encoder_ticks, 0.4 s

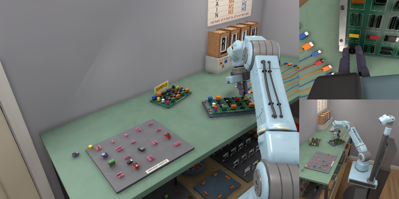R joints 45 54 4 58 -47 108 121, 476 -435 51, -36 10 -93, 27 96 0, 13. Torso joints 437. Base. Camera -110 469 577, 75 -47 -47, -57 -82 -8
2559,2657,2094,2704,1509,3279,3429,13,437,0,0,2048

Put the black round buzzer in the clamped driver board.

2560,2663,2095,2717,1519,3254,3445,0,437,0,0,2048
